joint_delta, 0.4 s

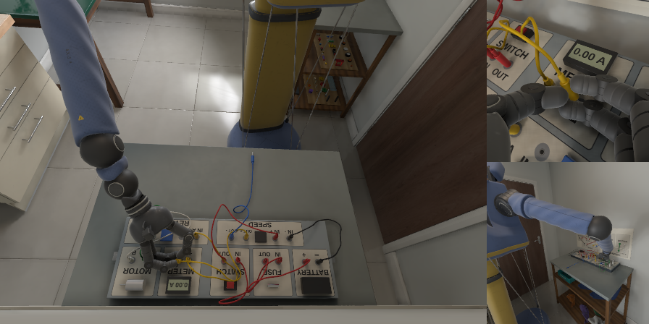R joints 36 69 -66 83 -15 8 171, 822 -579 54, 66 38 -65, 31 -92 -23, 0, tips 0 -11 159, 15 11 161, -15 1 158. Torso joints 891. Base. Camera 961 -482 793, -49 17 -86, 21 97 8

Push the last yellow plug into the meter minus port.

R499495500494501501498500t500508495i500491496m500498499 B500500500
